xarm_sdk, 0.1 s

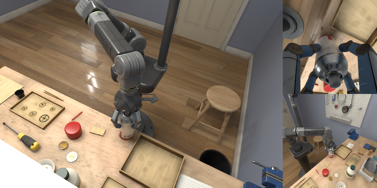R 478 221 986, 13 7 -99, 94 -33 10, 60, tips 0 -37 146, 37 0 146, 0 38 146, -38 0 146. Camera 834 406 1599, -62 -24 -75, -45 89 8
arm.set_servo_cartesian([478.0, 221.1, 985.9, 174.1, -6.0, 71.1])
arm.set_gripper_position(339)
arm.move_thumb(0.0, -37.4, 146.2)
arm.move_index(37.4, -0.2, 145.8)
arm.move_middle(0.2, 38.4, 145.8)
arm.move_ring(-38.4, 0.4, 146.1)

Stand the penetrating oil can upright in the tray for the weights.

arm.set_servo_cartesian([478.0, 221.1, 997.9, 174.1, -6.0, 71.1])
arm.set_gripper_position(254)
arm.move_thumb(0.0, -22.4, 141.2)
arm.move_index(15.5, -0.3, 138.6)
arm.move_middle(-0.5, 16.5, 138.5)
arm.move_ring(-15.7, -0.6, 138.2)
